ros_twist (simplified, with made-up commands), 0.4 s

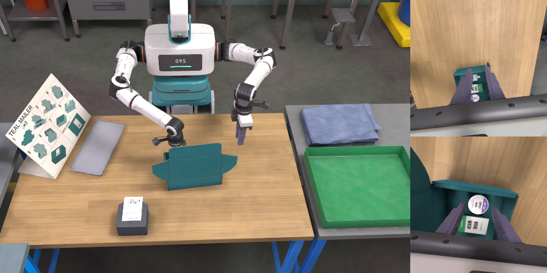R 537 -30 57, 0 0 -100, -99 -10 0, 63. L 573 238 273, 0 0 -100, 99 10 0, 29. Base. Camera 1663 7 1491, -67 5 -74, 5 100 2

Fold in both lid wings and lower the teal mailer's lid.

right_twist: {linear: {x: -0.005, y: -0.004, z: 0.257}, angular: {x: 0.00, y: -0.08, z: 0.00}}
right_gripper: {position: 0.029}
left_twist: {linear: {x: 0.004, y: -0.004, z: -0.002}, angular: {x: 0.00, y: 0.00, z: 0.00}}
left_gripper: {position: 0.029}
cmd_vel: {linear: {x: 0.000, y: 0.000}, angular: {z: 0.000}}
